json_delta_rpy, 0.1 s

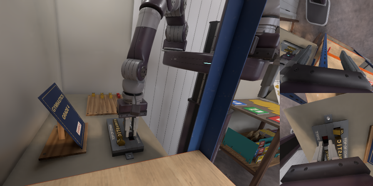R 439 -10 890, -3 0 -100, 95 -30 -3, 17. L 269 209 1111, 0 0 -100, 0 100 0, 94. Base. Camera 672 307 1166, -60 -74 -30, -79 60 11

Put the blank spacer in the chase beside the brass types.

{"right": {"position": {"x": -1.2, "y": -0.6, "z": -0.5}, "grip": 0.11}}
